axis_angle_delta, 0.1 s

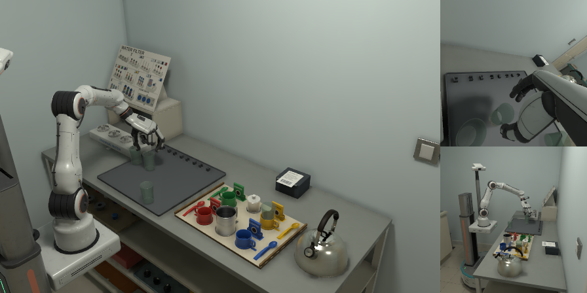R 599 198 130, -1 0 -100, 65 -76 -1, 72, tips 21 19 177, 33 113 178, 9 113 178, -14 57 94, -30 55 84. Base. Camera -514 -1250 1113, 66 58 -48, 66 -75 -1

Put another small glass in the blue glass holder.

position: 0.0 0.0 -0.3; rotation: 0.91 -0.39 0.16 0.1; gripper: 7.2; thumb: 0.0 0.0 0.0; index: 0.0 0.0 0.0; ring: 0.0 0.0 0.0; little: 0.0 0.0 -0.1
base: 0.0 0.0 0.0
